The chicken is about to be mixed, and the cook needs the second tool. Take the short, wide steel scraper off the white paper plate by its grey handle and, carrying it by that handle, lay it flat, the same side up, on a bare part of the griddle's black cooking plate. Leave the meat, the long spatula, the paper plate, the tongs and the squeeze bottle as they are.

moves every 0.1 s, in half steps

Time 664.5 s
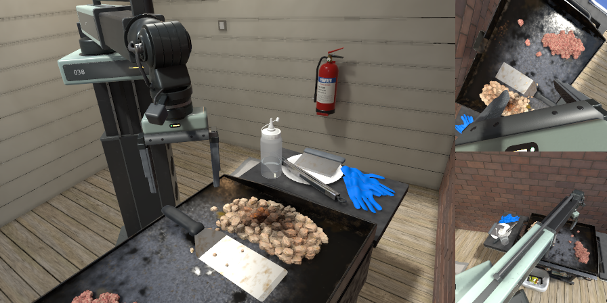C527 R477584383500600500400500491110e465517405

hold
R510500506498498501500
R523500515497494504500
R542498528495492507500
R556498539492488511497
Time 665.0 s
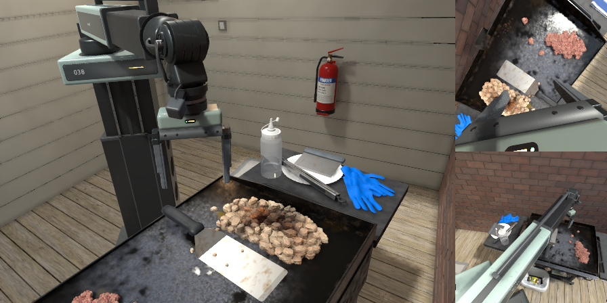C527 R483584387496600497401496487107e471517409

R569498550490484512500
R579496561488482511497
R583494565486482512500
R582492568486482512495
R582490570486480512500
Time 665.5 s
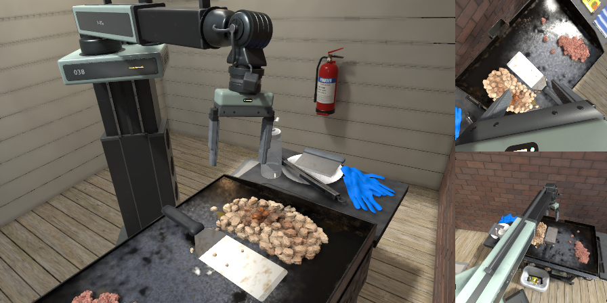C527 R505582403486598484406481472099e496517430

R578490572485480510495
R576488573485482510500
R575486576484482508495
R574486577484480508500
R570484579483480507494
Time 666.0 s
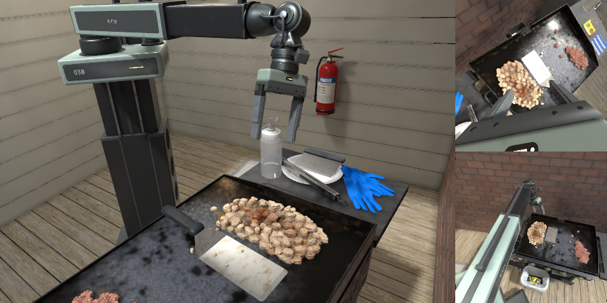C527 R526579422481592467415467459083e517517457

R569484581483480507500
R566482583485480506495
R564480584484482504500
R563480587484482504494
R559480589484480504500
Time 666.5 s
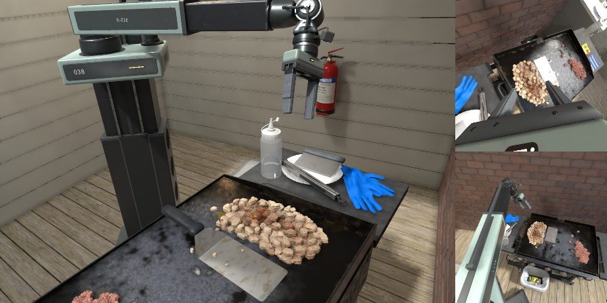C527 R544574445483585450425456450072e531517486

R558478589483480502495
R554476591482482500500
R552476592482482500495
R549476594483480502500
R545476596482480500495
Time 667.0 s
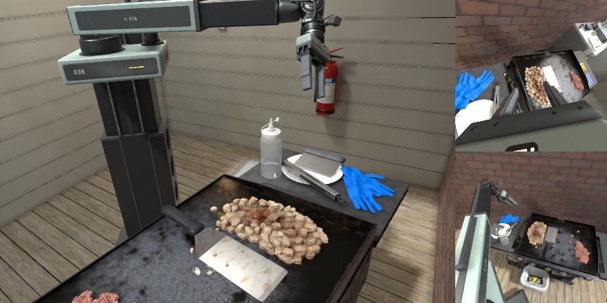C527 R559567469492575434436446446057e540517516

R543474597484480499500
R540472599484482499496
R538472600483482498500
R535472601485480497497
R530472602485480497500
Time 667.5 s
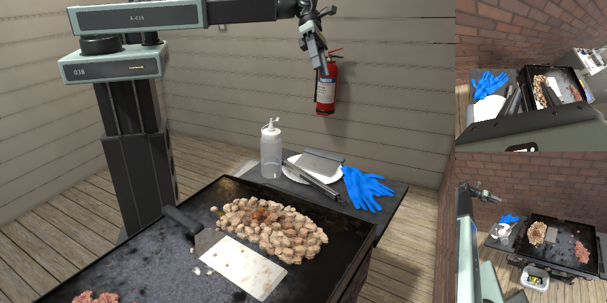C527 R571560496506564423445438444050e541517546

R527470601484482495500
R526472602484482495500
R522470603486482494497
R519468605486482494500
R514468605486480494500
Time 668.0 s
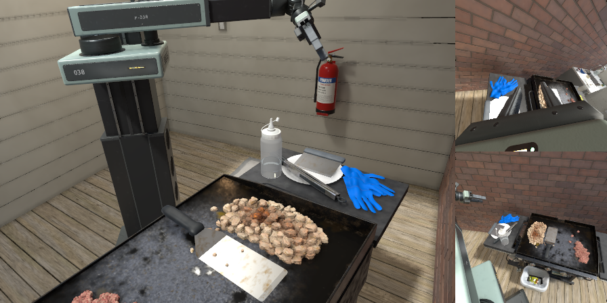C527 R577552524522552417451432445047e538517574

R512470597488482495500
R508474584488486495500
R506480564491490496500
R503488541495492498500
R500494518
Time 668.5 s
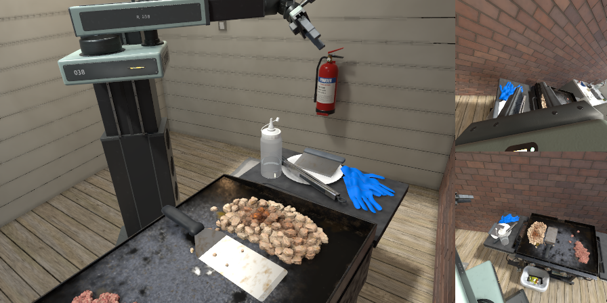C527 R580547542533544416455429446047e533517592

hold
hold
hold
hold
R500500500
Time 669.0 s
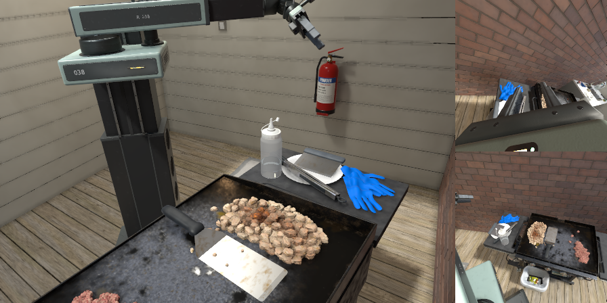C527 R580547542533544416455429446047e533517592

R500506500
R500514500e499512498
R501520497e499522498
R502528499e500528500
R500534500e500536500
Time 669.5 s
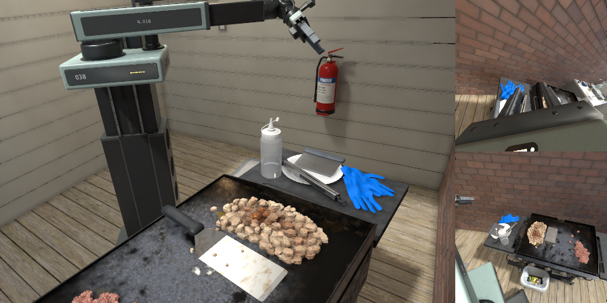C527 R580552542533544416455429445047e533521592

R500540500e498540501
R500546500e499542498
R500552500e501544497
R500556500e500544496
R499556498499500498500e500544496
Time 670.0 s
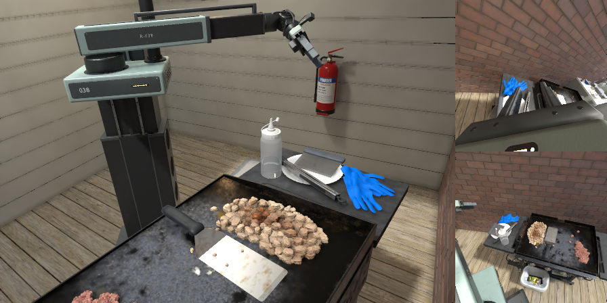C527 R580565542533545417455430444047e533533592

R499552498e499544498
R500548500e500544500
R500550500e500544500
R500550500e500544500
R500548500e500544500
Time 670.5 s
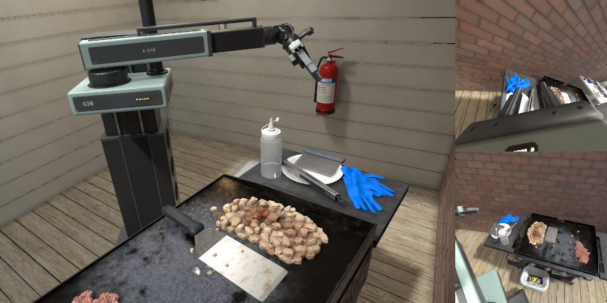C527 R580577542533545417455430444047e533546592

R500548500e500544500
R500548500e500544500
R500550500e500544500
R500550500e500544500
R500550500e500544500
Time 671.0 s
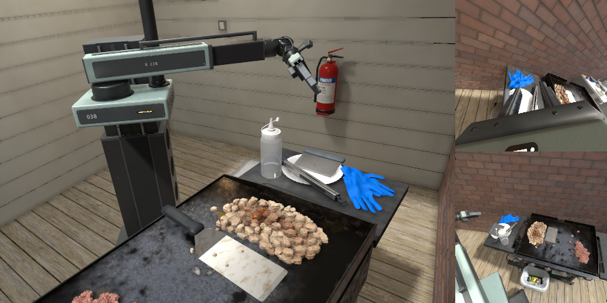C527 R580590542533545417455430444047e533558592

R500552500e500544500
R500548500e500544500
R499548498e500544500
R500550500e500544500
R500550500e500544500
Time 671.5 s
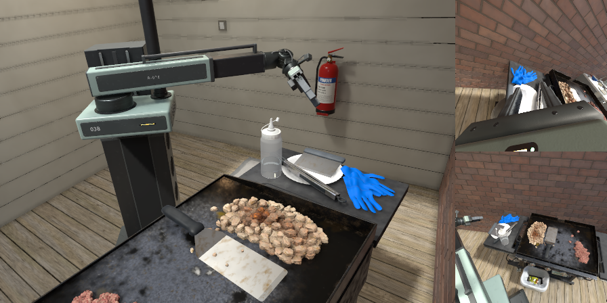C527 R580602542533545417455430444047e533571592

R500550500e500544500
R500548500e500544500
R500548500e500544500
R500550500e500544500
R500550500e500544500
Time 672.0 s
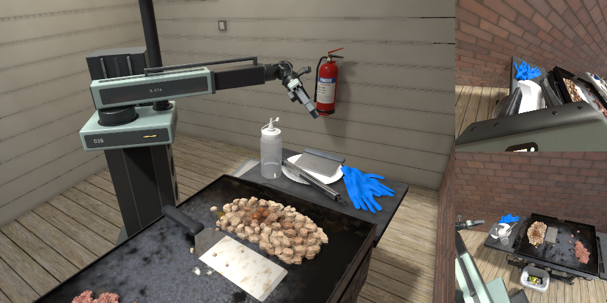C527 R580615542533545417455430444047e533583592

R500550500e500544500
R500550500e500544500
R499548498e500544500
R499550498e500544500
R500548500e500544500
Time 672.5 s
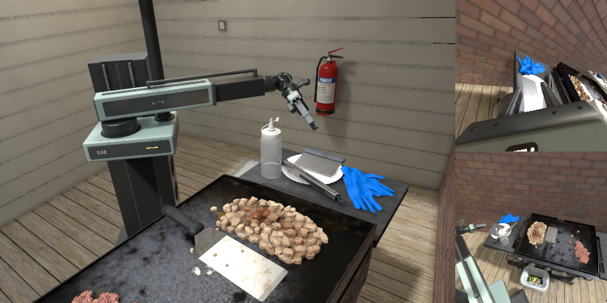C527 R580627542533545417455430444047e533595592

R500548500e500544500
R500548500e500544500
R500546500e500544500
R500542500e499544503
R498534501e499540503
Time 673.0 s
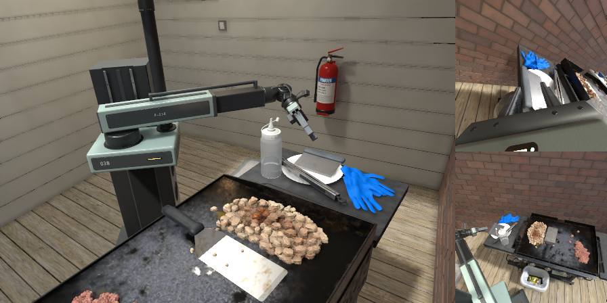C527 R580639542533544417455430445047e533608592

R500524500e499528503
R500516500e500518500
R500510500e500510500
hold
hold
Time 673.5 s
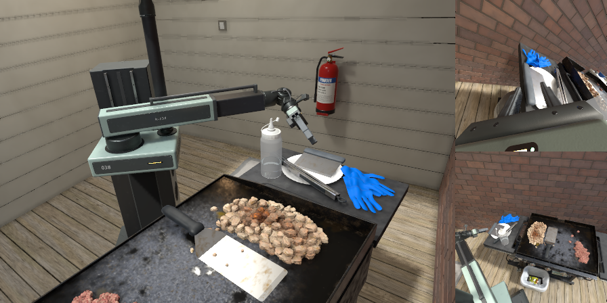C527 R580642542533544416455430445047e533613592

R496512497505504502500
R492524493513510502500
R489534488516514505500
R488538481518516509500
R488534481515514508500
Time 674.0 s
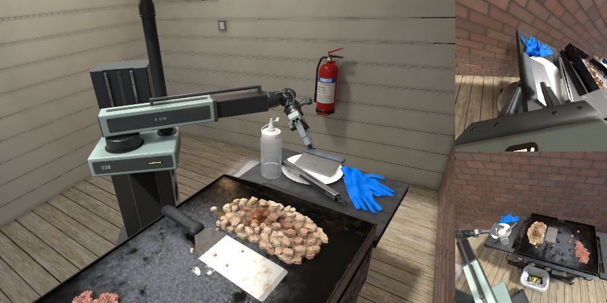C527 R577649539522555419451435442047e537613589

R489524488512510505500
R491516491507506505500
R496510493505504504500
R498506496
hold
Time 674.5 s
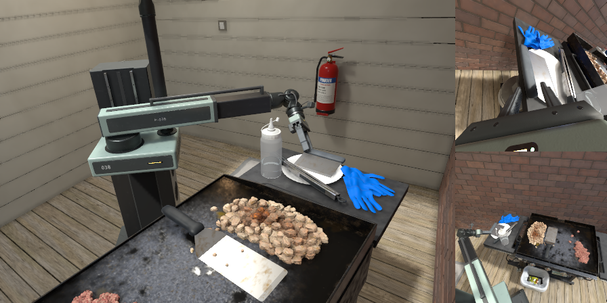C527 R576653537517560422451436441047e540613585

hold
R500500500500500500460
R500500500500500500460
R500500500500500500460
hold
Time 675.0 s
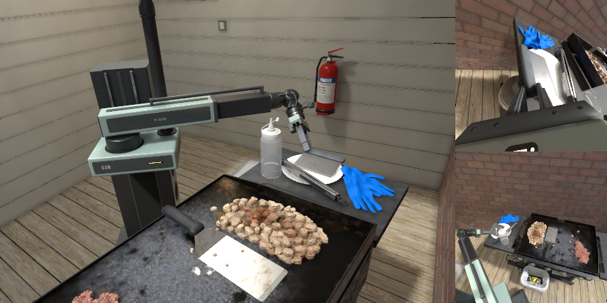C527 R576653537517560422451436441024e539613585

R500498500500500500473
hold
hold
R499496498496502502500
R499488498494502505500
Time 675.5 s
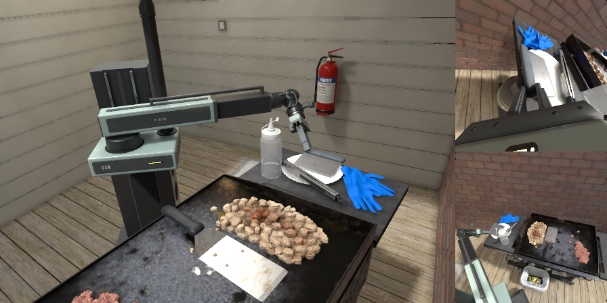C527 R576652537516558420452434442024e540613586

R496482497488500508500
R495478496485500510500
R494476492485500510500
R493478490487502509500
R496486493492502506500
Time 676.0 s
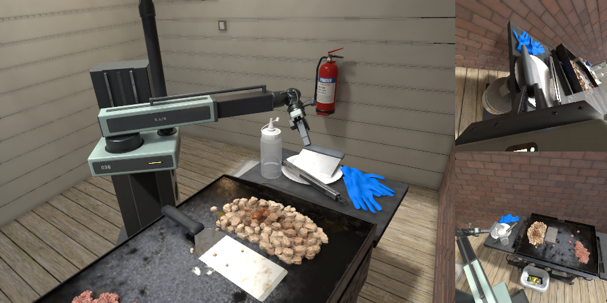C527 R574646536510549414459423451016e542613589

hold
hold
hold
R499500498
R499492498e496488497
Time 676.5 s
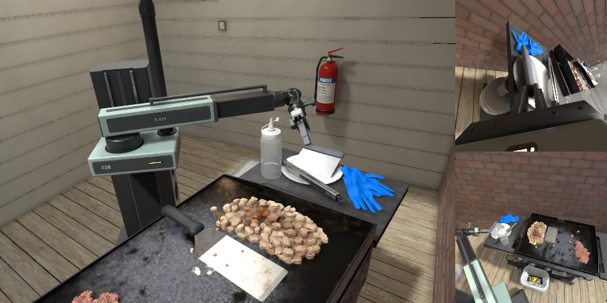C527 R574645535509548413460422452015e543613589

R500480500e496476497
R500466500e496464497
R500456500e497458499
R499442498e496454502
R500438500e497454504
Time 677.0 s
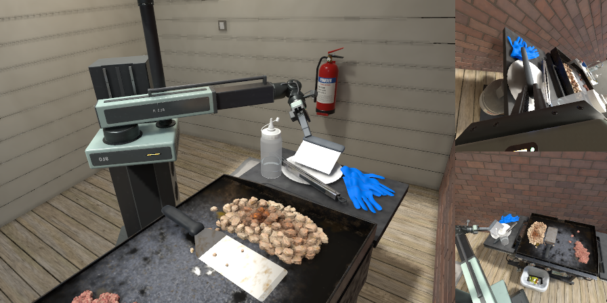C527 R574634535510548413459422452013e543603589

R500442500e497456504
R500448500e498456501
R500446500e498456501
R500446500502500499500e498456501
R500446500e498456501
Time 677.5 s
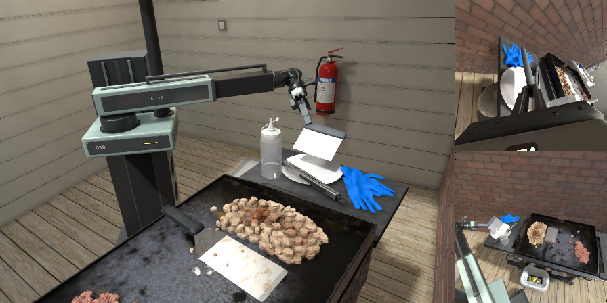C527 R574621535510548413459422453013e543590589

R500450500e498456501
R500450500e498456501
R499448498e498456501
R499448498e498456501
R500448500e498456501
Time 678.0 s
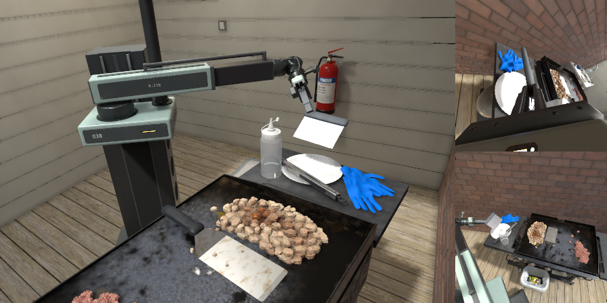C527 R574609535510548413459422453013e543578589

R500452500e500456500
R500462500e499456498
R500476500e499472498
R500488500e499488498
hold
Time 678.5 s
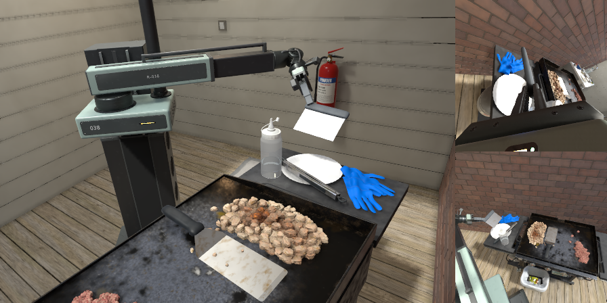C527 R574602535510549414459423451013e543569589

hold
R501498497
R509498486498502501500
R517498473498506501500
R527498457499510498500
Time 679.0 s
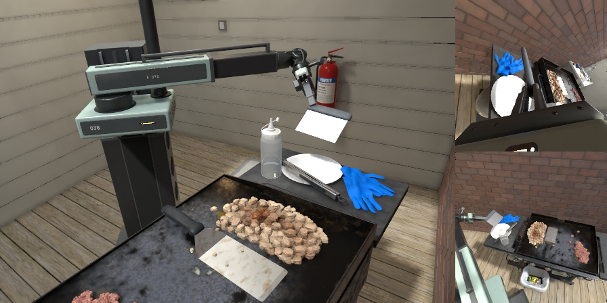C527 R577603531507549413458423453013e546569586

R533498442499514498500
R535496419499518498500
R532496405499520498500
R521498397499522498500
R508498394499522498500
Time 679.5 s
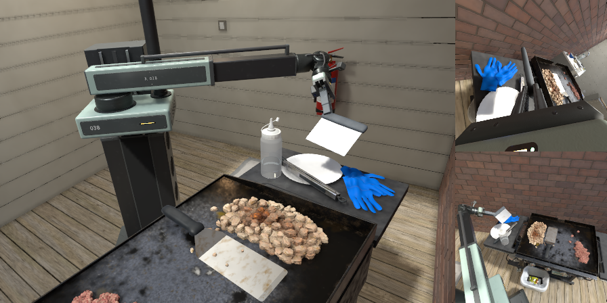C527 R583603507491550414449423461013e563569567

R497498394499522498500
R486496395499522498500
R476498397498522496500
R467498398498520496500
R459498400499520498500
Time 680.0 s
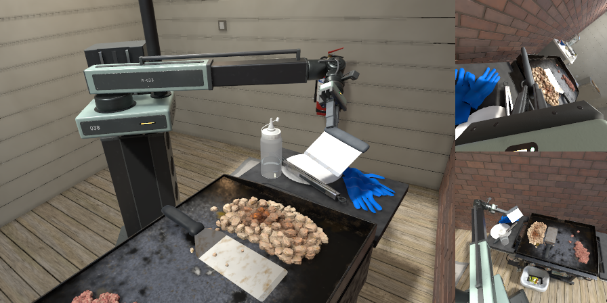C527 R577603479475550417440425472013e568569540

R452498403499522498500
R445498407499522498500
R439498412499520498500
R432498416499520498500
R429498420499520498500
